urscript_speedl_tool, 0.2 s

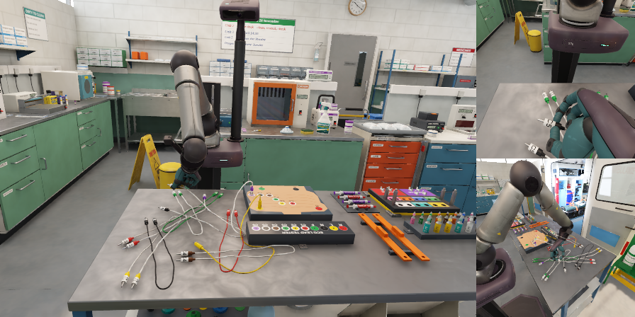R -208 429 964, -51 86 4, 27 12 96, 0, tips 17 35 106, 19 56 109, 7 45 62, -10 43 56, -22 42 50. Base. Camera 506, 1 30 95, 100 -5 0

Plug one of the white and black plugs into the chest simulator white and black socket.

speedl(in_tool([-0.011, 0.031, -0.160, 0.04, 0.08, 1.21]), a=5)
rq_move(255)
set_thumb([0.002, 0.017, -0.008])
set_index([0.002, -0.012, -0.010])
set_middle([0.000, 0.000, 0.000])
set_ring([0.000, 0.000, 0.000])
set_little([0.000, 0.000, 0.000])
set_base([0.000, 0.000, 0.00])
